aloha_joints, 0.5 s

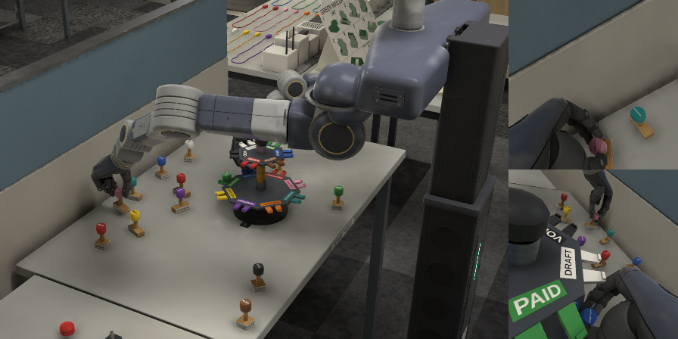R joints 66 56 -96 105 60 -56 10, 454 -139 81, -10 15 -98, 85 53 0, 17, tips 15 28 125, 23 60 125, 6 60 126, -10 43 56, -22 42 51. L joints 18 90 -128 55 90 -24 53, 686 116 69, 0 -21 -98, -100 0 0, 18, tips 15 -29 124, 23 -62 125, 6 -61 126, -10 -40 61, -21 -39 55. Torso joints 598. Base. Camera -366 1414 1005, 41 -78 -47, -89 -46 1
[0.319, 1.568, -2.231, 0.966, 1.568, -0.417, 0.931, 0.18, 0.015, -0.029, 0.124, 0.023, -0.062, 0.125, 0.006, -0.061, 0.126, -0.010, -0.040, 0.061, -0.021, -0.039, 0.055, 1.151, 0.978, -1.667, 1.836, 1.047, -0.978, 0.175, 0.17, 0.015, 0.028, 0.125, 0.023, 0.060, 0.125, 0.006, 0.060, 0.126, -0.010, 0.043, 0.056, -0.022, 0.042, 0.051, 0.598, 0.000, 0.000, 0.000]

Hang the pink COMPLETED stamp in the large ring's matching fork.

[0.356, 1.604, -2.149, 1.010, 1.547, -0.490, 0.912, 0.03, 0.015, -0.038, 0.122, 0.023, -0.058, 0.124, 0.006, -0.056, 0.124, -0.010, -0.041, 0.057, -0.021, -0.040, 0.052, 1.150, 0.980, -1.665, 1.837, 1.048, -0.980, 0.176, 0.02, 0.015, 0.042, 0.121, 0.023, 0.053, 0.123, 0.006, 0.054, 0.123, -0.010, 0.043, 0.056, -0.021, 0.041, 0.051, 0.597, 0.000, 0.000, 0.000]
